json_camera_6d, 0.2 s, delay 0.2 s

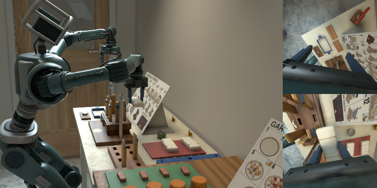R -28 33 1633, -1 97 25, 96 -6 29, 50. L -195 -184 2052, -3 97 26, 92 13 -37, 110. Base. Camera 658, 3 -97 -26
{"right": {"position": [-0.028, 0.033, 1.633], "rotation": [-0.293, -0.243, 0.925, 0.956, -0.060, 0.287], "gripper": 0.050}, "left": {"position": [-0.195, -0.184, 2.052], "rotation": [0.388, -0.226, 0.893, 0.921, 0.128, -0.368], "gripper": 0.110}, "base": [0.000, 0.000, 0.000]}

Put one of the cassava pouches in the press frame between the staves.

{"right": {"position": [-0.102, -0.005, 1.680], "rotation": [-0.277, -0.243, 0.930, 0.961, -0.056, 0.272], "gripper": 0.042}, "left": {"position": [-0.195, -0.184, 2.052], "rotation": [0.388, -0.226, 0.893, 0.921, 0.127, -0.368], "gripper": 0.110}, "base": [0.000, 0.000, 0.000]}
